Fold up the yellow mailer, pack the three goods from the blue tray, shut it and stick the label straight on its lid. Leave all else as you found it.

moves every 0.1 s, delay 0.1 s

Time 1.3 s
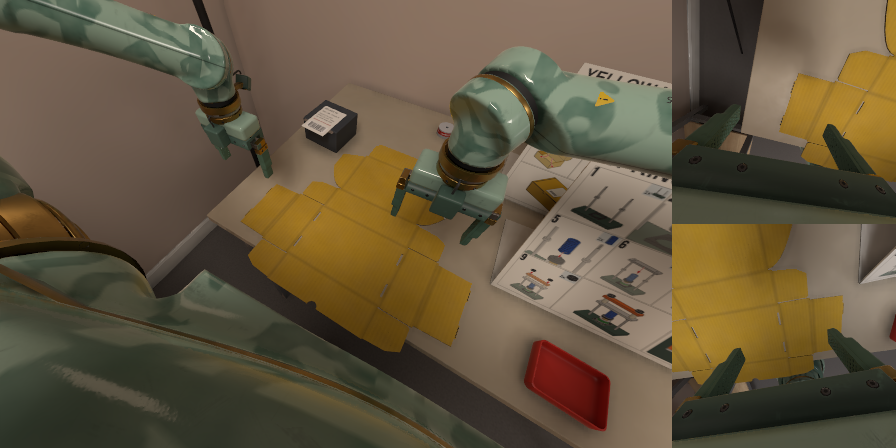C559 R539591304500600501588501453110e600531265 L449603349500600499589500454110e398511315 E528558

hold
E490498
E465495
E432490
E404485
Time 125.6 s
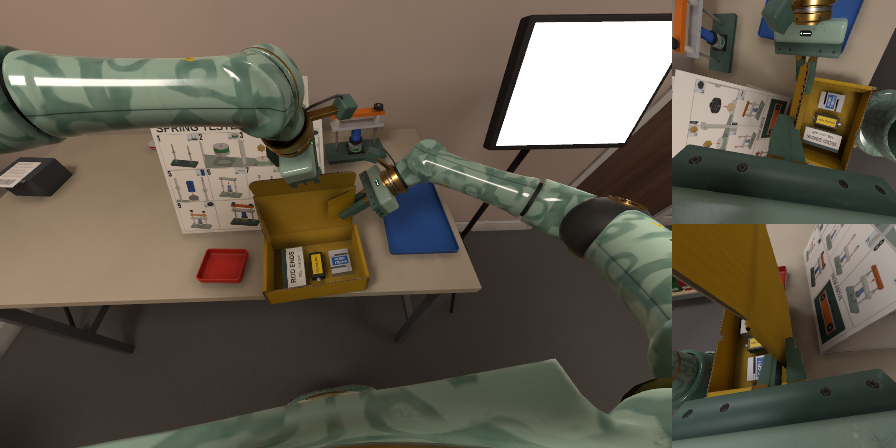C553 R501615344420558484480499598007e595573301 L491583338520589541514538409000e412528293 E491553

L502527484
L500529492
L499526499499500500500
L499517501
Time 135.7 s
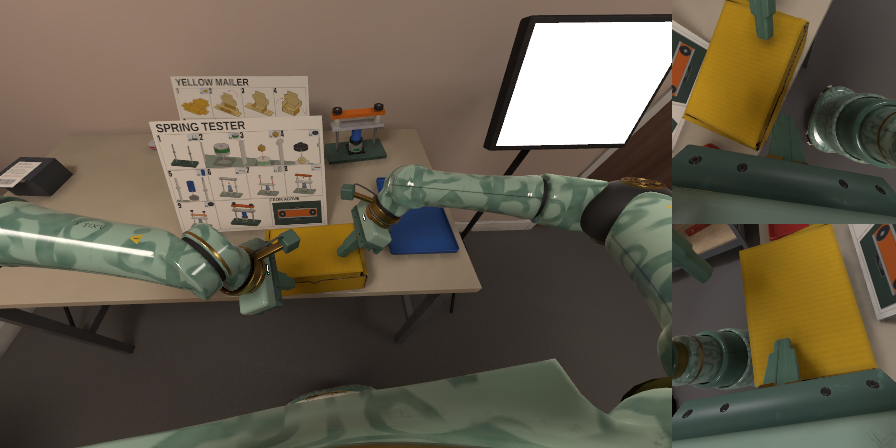C553 R501625322443580483488513598000e598566303 L477617298534591525528515405000e390547280 E491553

R501506500503500500500
R500504499
R500503499
L500500500
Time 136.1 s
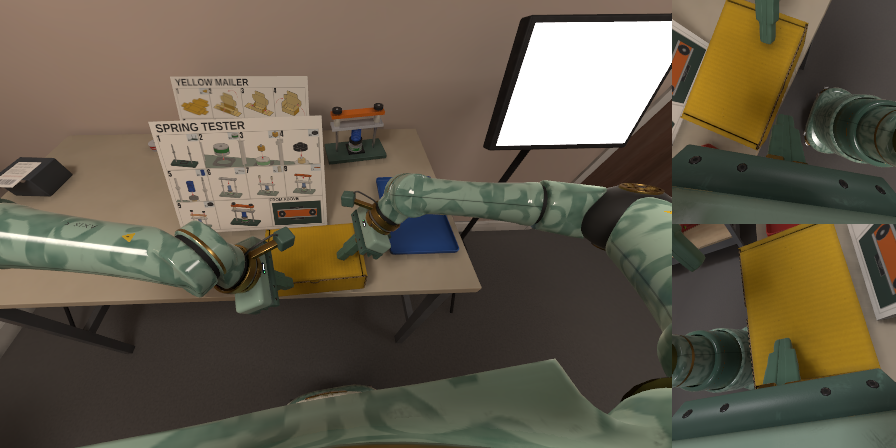C553 R501627321442580486488508599000e599568302 L477617298535591524528514405000e388547279 E491553

hold
hold
R500501500
R500502500
R500502500
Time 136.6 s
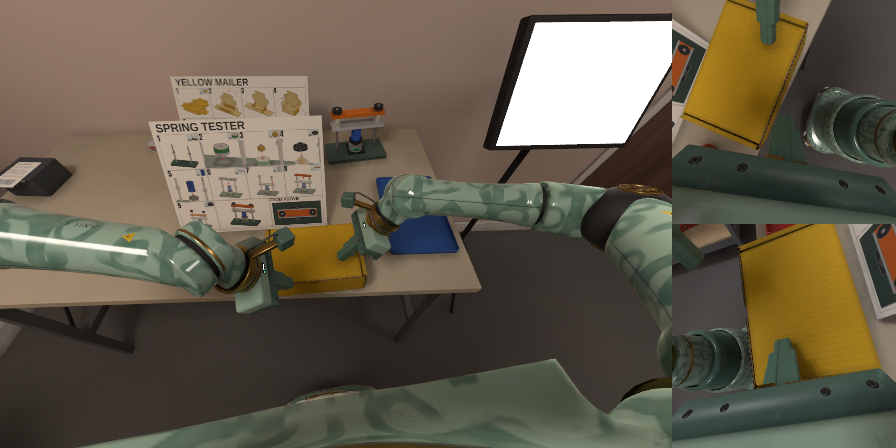C553 R501628321442580486488509599000e598568302 L477617298535591524528514405000e388547279 E491553

R501497500500501499500
R503478503498507497500e504482505
R505460506496514494500 L501499501502500500500
R508467510494524490500 L504493505513504500500
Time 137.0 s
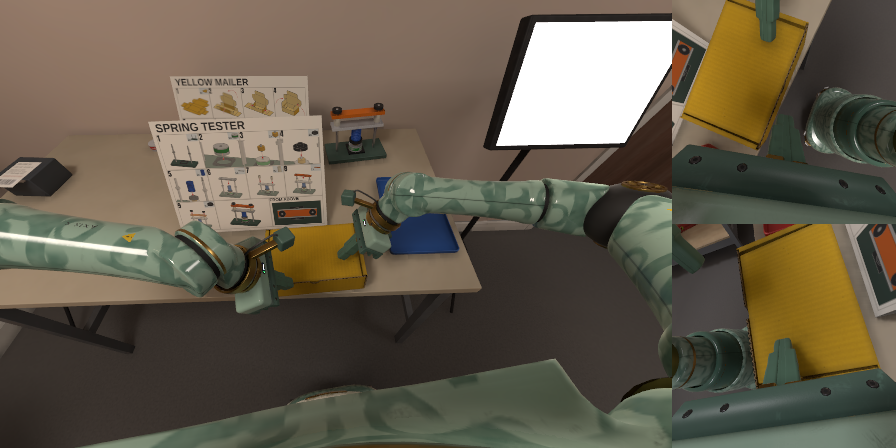C553 R502624322443581488493510599000e599565302 L477617298535591524528514405000e388547279 E491553

R511483513493532487535 L509488511525508501500
R512491516492536486500 L512489515532510501500
R512494515491536486500 L513493516534510500540
R513494515491535485500 L512495516535510499500
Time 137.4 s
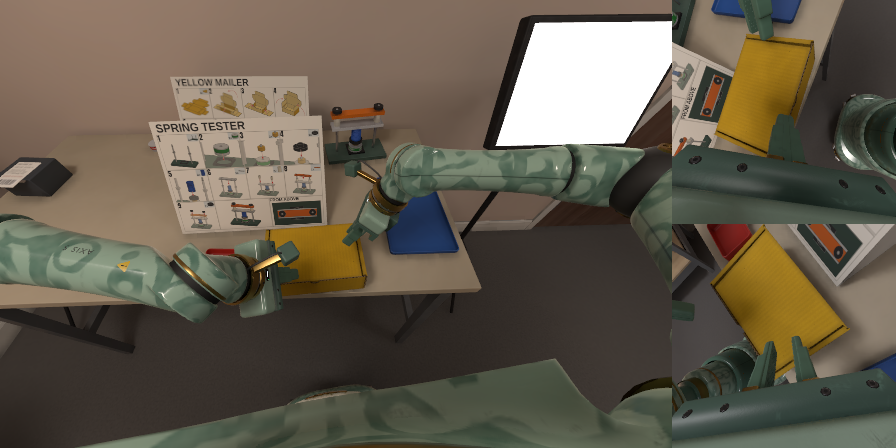C553 R506615327456590501538518591034e599554306 L480614303538580547518544412000e389553279 E491553

R513494515492536485500 L512496515536511500500
R512494516492536485500 L512496515536511500500e503527491
R513494516491537485500 L513496516536511500500e505522494
R513494515491536485500 L512496516536511500500e507519496
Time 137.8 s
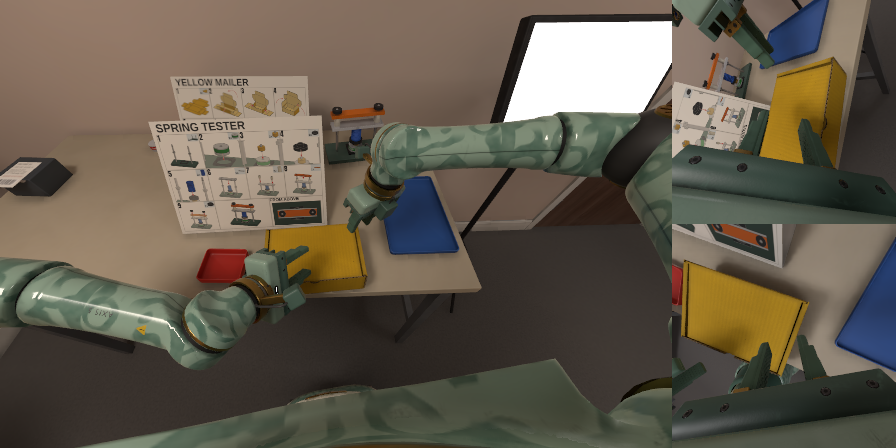C553 R512613334479598506583514554035e591545311 L486612310548546575506583445040e390566275 E491553

R511494514493533486500 L512497513533511500500e508515499
R507496508496521491500 L508499506521507500500e506509500
L502500501
hold
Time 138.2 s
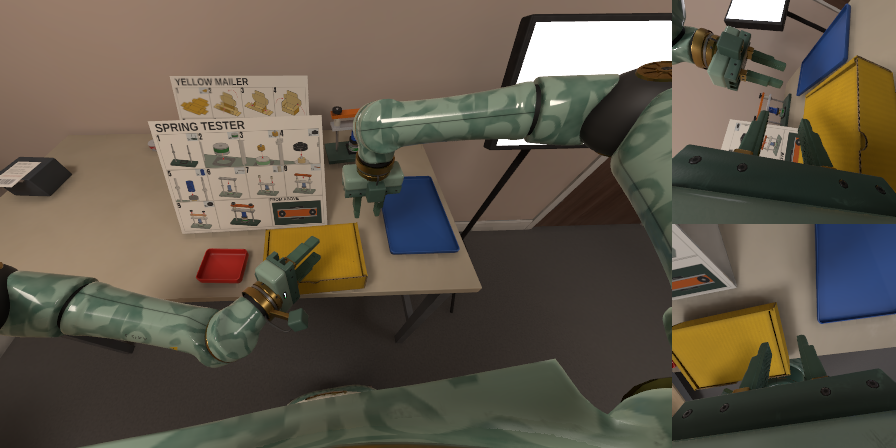C553 R517611340500600500599500510035e582537315 L490610316558511580501599486040e393572274 E491553

hold
R499500500
B500503499
B500507498
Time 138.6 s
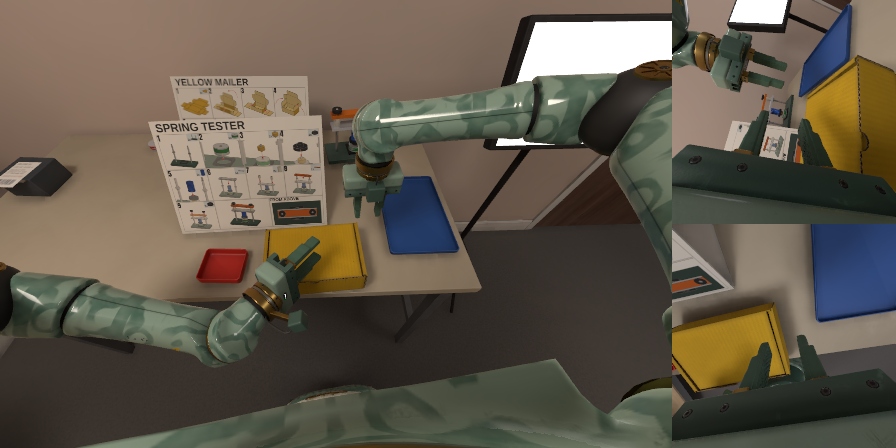C553 R516611340500600500599500511035e582537315 L490610316558511580501599486040e393572274 E491553

B500512497
B500517495
B501522493
B501527492
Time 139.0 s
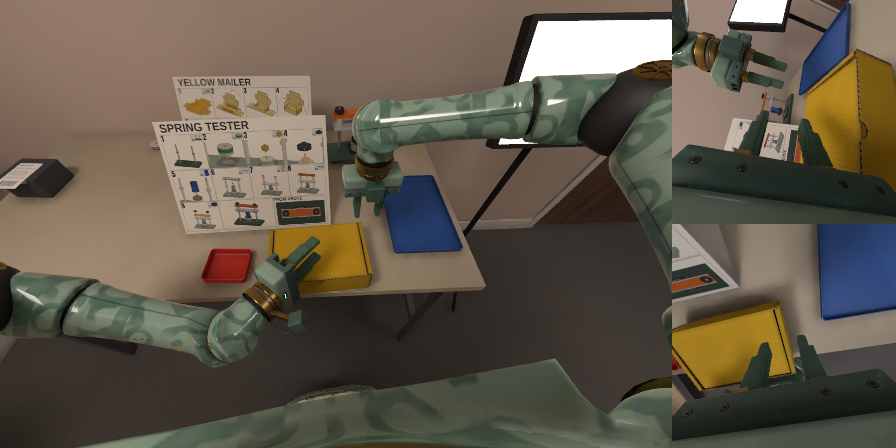C553 R516611340500600500599500511035e582537315 L490610316558511580501599486040e393572274 E491553

B500531491
B501535490
B501540489
B501544488
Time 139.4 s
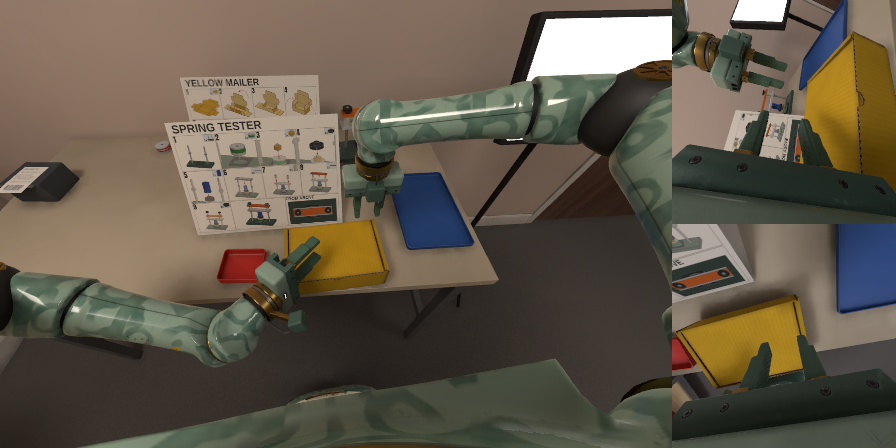C553 R516611340500600500599500511035e582537315 L490610316558511580501599486040e393572274 E491553

B501548486
B501550485
B501553485
B502555485
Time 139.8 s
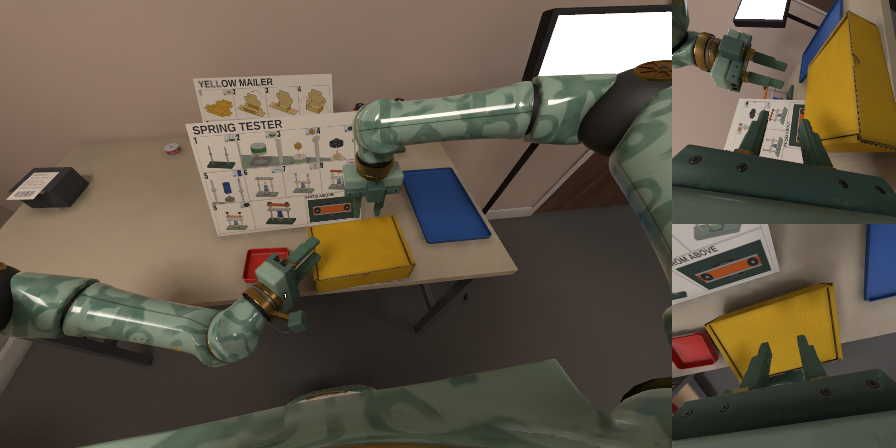C553 R516611340500600500599500511035e582537315 L490610316558511580501599486040e393572274 E491553

B502559483
R499499500 B501560483
B501561483
B502561482
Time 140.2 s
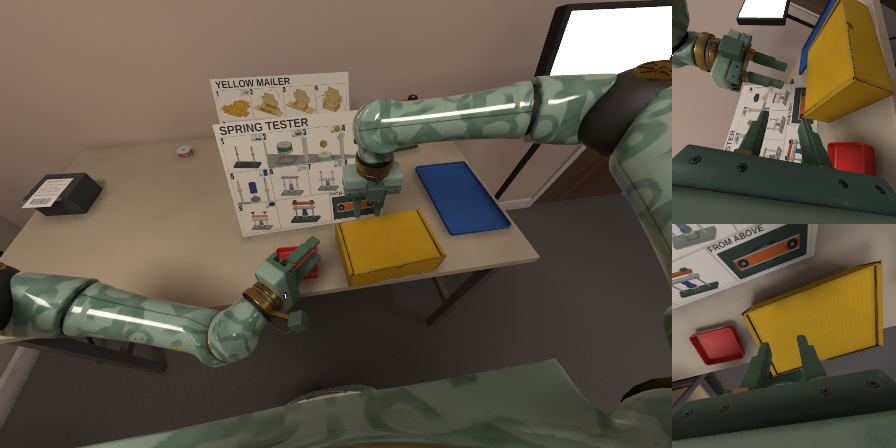C553 R516611340500600500599500511035e582537315 L490610316558511580501599486040e393572274 E491553

B502563482
B502563482
B502561482
B502562482
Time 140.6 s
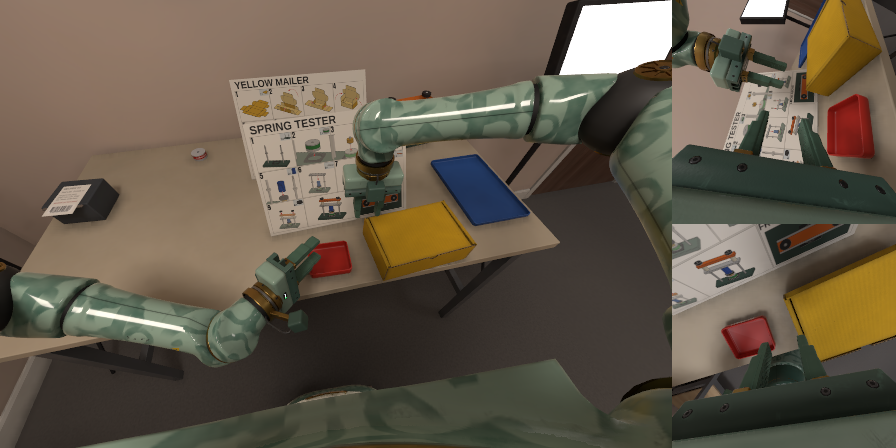C553 R516611340500600500599500511035e582537315 L490610316558511580501599486040e393572274 E491553

B501560483
B501559483
B502557484
B502555484
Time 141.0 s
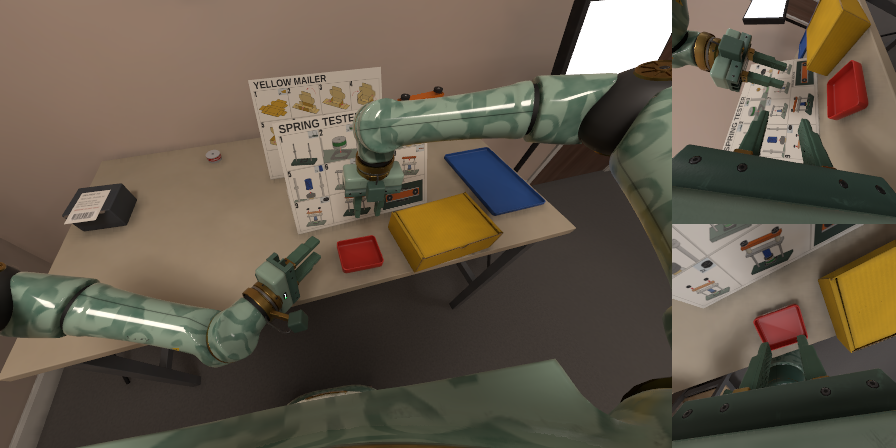C553 R516611340500600500599500511035e580537314 L490610316558511580501599486040e390572274 E491553

B501551485
B501548487
B501546487
B501542488
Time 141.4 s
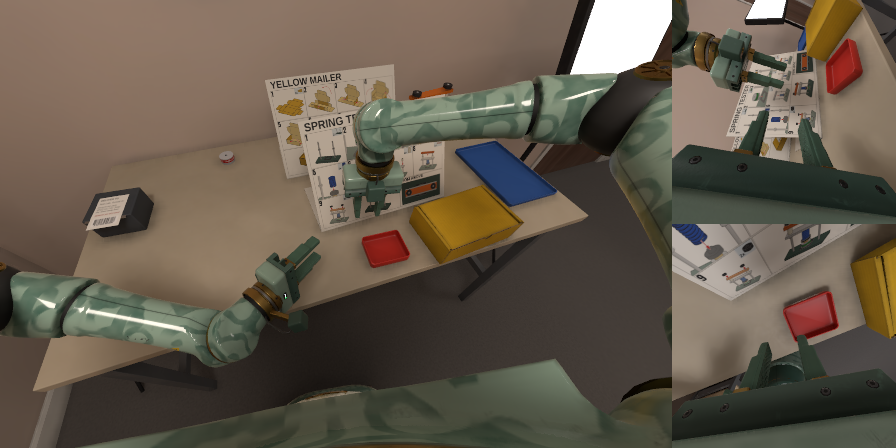C553 R516611340500600500599500511035e582537315 L490610316558511580501599486040e393572274 E491553

B501538489
B501533491
B501529492
B500524493
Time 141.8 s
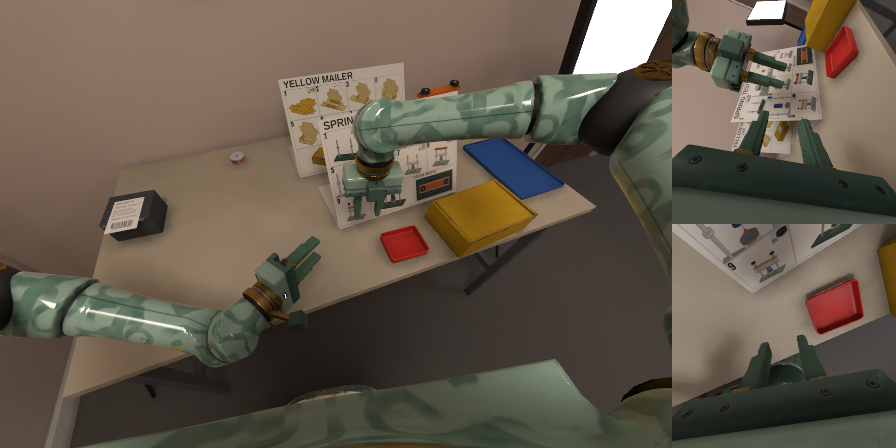C553 R516611340500600500599500511035e582537315 L490610316558511580501599486040e393572274 E491553

B500519494
B500514496
B500509498
B500505499
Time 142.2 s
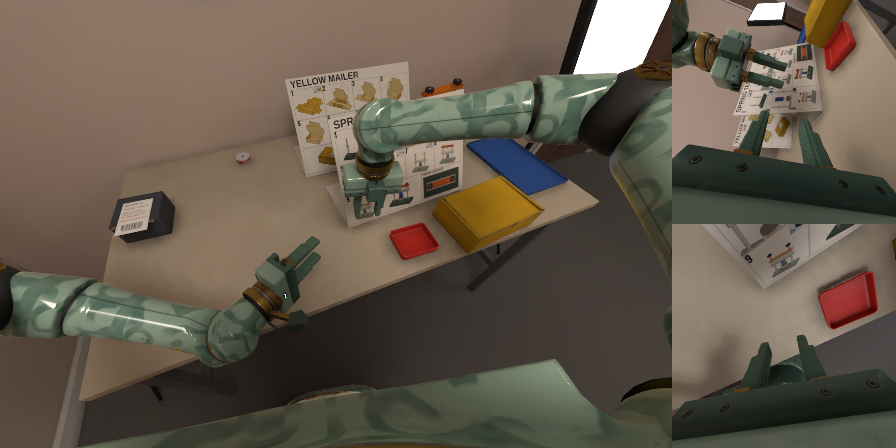C553 R516611340500600500599500511035e582537315 L490610316558511580501599486040e393572274 E491553

hold
hold
L474502502499499500497
L447505505498498500500e464479476
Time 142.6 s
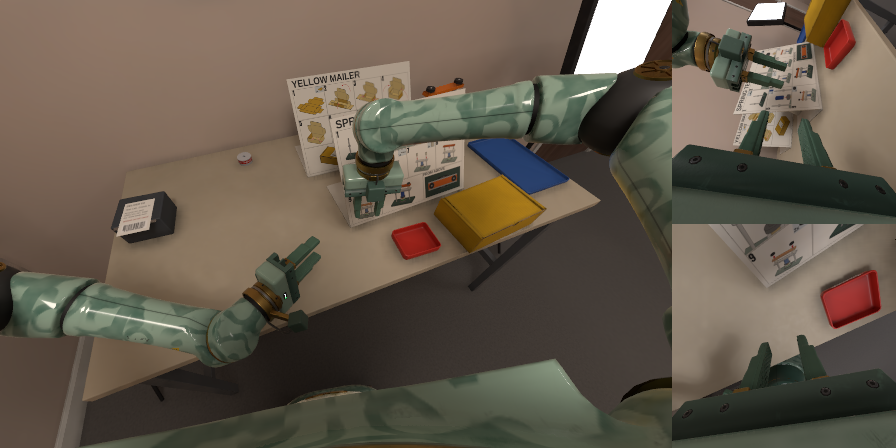C553 R516611340500600500599500511035e582537315 L490610316558511580501599486040e393572274 E491553

L435507505498498499500e459479464
L436507506498497499500e463482459
L438506506498497500500e468484456
L438506506497497500500
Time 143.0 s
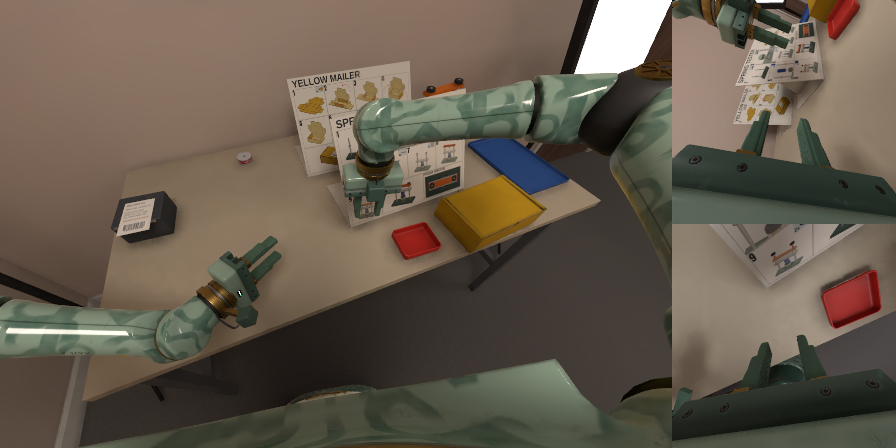C553 R516611340500600500599500511035e582537315 L461614319555513582503598482037e374562255 E491553

L437507506497497499500
L437507507498497499500
L438506506498498500500
L438506506498498500500
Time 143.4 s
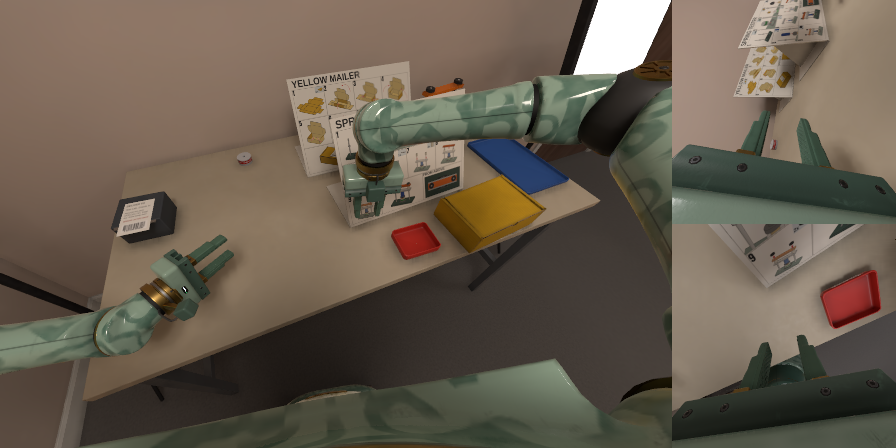C553 R516611340500600500599500511035e582537315 L437616321552516584505598479037e368557243 E491553

L437507506497497499500
L438506506498497499500
L439505506498497499500
L438506506497497499500
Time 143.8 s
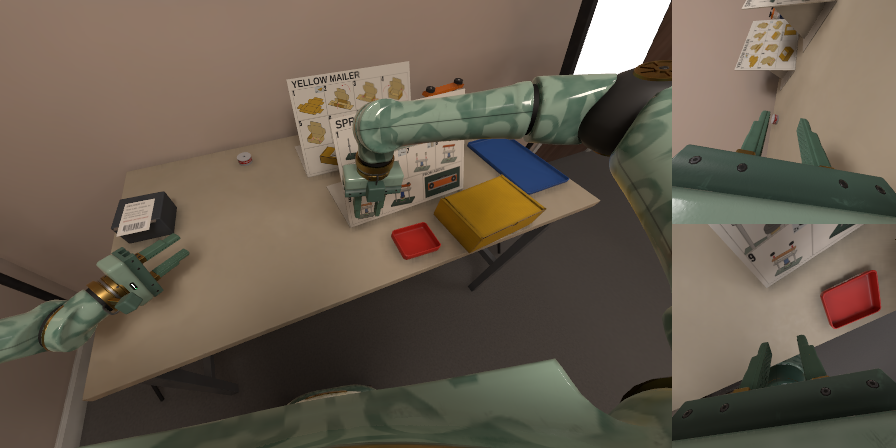C553 R516611340500600500599500511035e582537315 L410619324549518585506597476037e365553235 E491553

L438506506497497500500
L438506506497497500500
L439506506498497499500
L444506506498497499500
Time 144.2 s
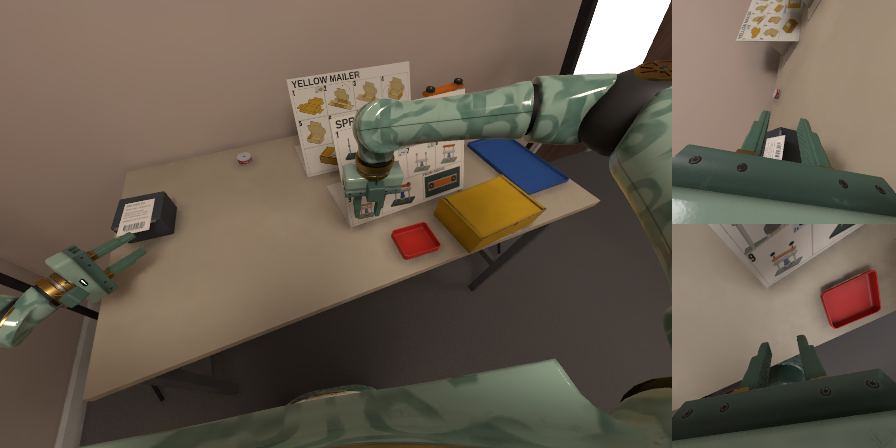C553 R516611340500600500599500511035e582537315 L382622326546521586507596472037e365552236 E491553

L466503504
L490501501
L500500500500499500500
hold
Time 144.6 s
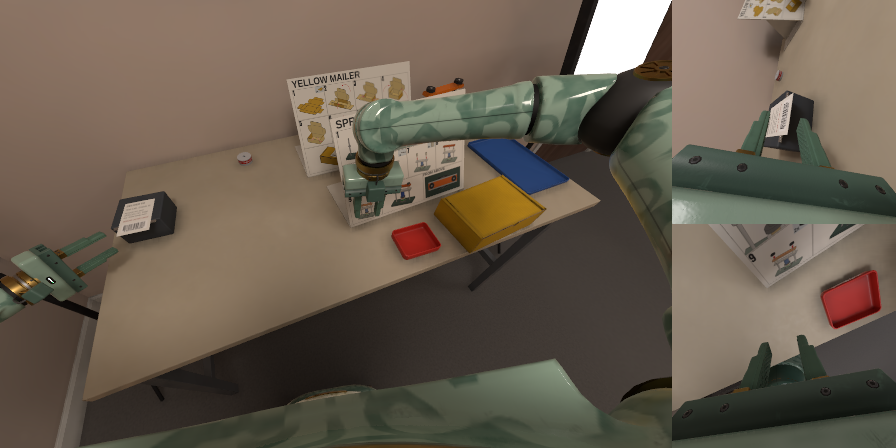C553 R516611340500600500599500511035e582537315 L366624328544523587509595471037e366556240 E491553

L501501503
L502508516
L503515528
L506513532
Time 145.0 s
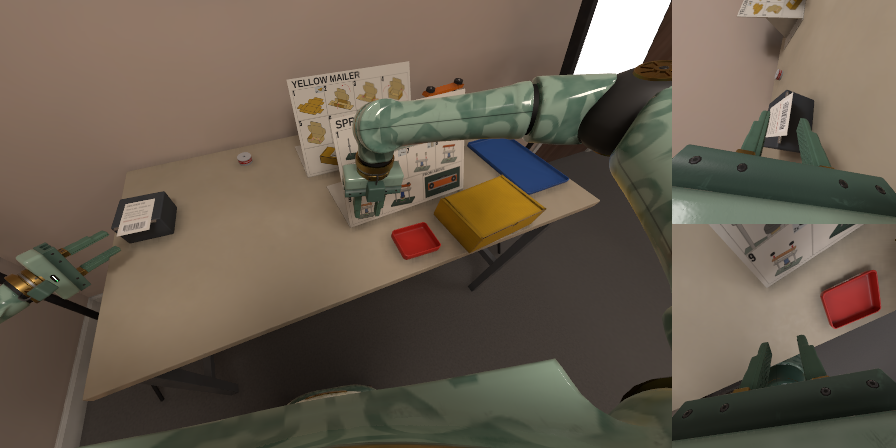C553 R516611340500600500599500511035e582537315 L367627332544523587509595470037e370561247 E491553

L508506528
L505501516
hold
hold
